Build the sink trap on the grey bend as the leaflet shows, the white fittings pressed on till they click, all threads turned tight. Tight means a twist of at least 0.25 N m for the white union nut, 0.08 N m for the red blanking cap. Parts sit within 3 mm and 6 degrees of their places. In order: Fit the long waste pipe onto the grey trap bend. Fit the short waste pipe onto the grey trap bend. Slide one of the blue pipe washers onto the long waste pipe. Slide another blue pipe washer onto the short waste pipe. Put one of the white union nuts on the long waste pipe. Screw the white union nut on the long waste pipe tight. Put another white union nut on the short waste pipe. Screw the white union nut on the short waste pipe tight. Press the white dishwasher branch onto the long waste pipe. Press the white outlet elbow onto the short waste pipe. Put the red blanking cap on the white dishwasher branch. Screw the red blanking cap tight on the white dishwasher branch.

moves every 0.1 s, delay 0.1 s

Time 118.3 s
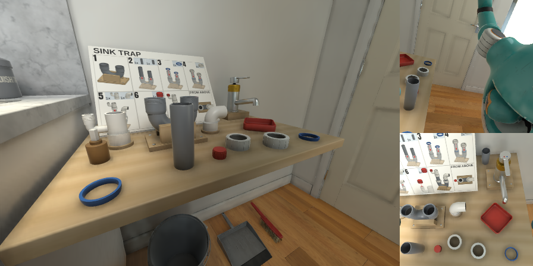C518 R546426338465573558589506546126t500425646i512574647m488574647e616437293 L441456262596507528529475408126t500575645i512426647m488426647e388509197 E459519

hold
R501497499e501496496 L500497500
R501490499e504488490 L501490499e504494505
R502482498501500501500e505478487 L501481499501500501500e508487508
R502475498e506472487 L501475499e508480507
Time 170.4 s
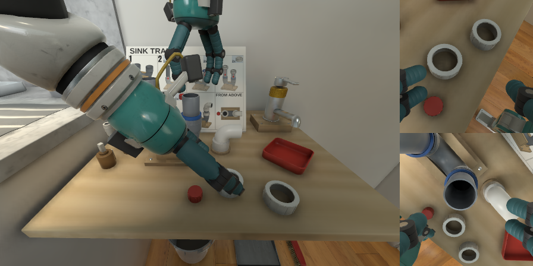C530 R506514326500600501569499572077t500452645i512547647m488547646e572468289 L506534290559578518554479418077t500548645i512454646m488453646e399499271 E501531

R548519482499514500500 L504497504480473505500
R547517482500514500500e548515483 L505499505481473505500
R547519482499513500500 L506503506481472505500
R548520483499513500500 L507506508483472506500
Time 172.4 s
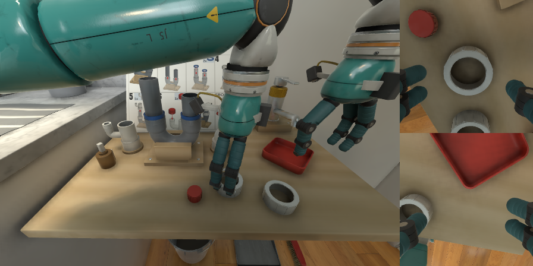C530 R560537306500600500597500525077t500452645i512547647m488547646e620478262 L516548302500600500543500590077t500548645i512454646m488453646e445499284 E501531

L500508501t500496500i500504500m500504500
L501515503t500490500i500507500m500507500
L501517502t500496500i500503500m500503500
L501514501501500499500t500489500i500509500m500509500
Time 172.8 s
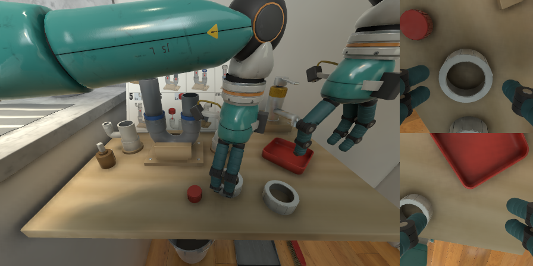C530 R560537306500600500597500524077t500452645i512547647m488547646e620478262 L516553303500600500544500590066t500541645i512458646m488458646e445501283 E501531

L500510500t500502500i500499500m500499500
L500506499500500500500m500499500
hold
L500501500
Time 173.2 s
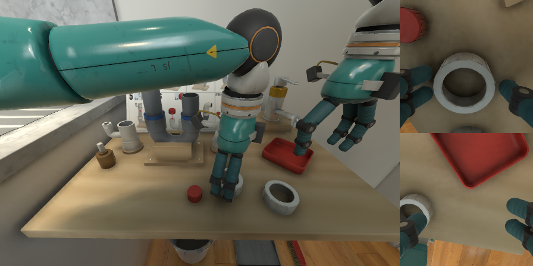C530 R560537306500600500597500525077t500452645i512547647m488547646e620478262 L517556303500600500543500590067t500542645i512458646m488458647e445502283 E501531

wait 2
Lt500496500i500504500m500504500
Lt500488500i500512500m500512500
Lt500488500m500512500
Lt500488500i500512500m500512500
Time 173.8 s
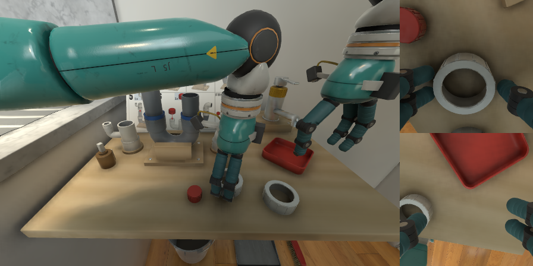C530 R560537306500600500597500525077t500452645i512547647m488547646e620478262 L516556303500600500543500590052t500535645i512466646m488466647e445502282 E501531

Lt500498500i500501500m500501500
Lt500491498i500505499m500505499
Lt500484496i500510498m500511498
Lt500483495i500512497m500513497
L500498500500499500500t500482495i500515497m500515497
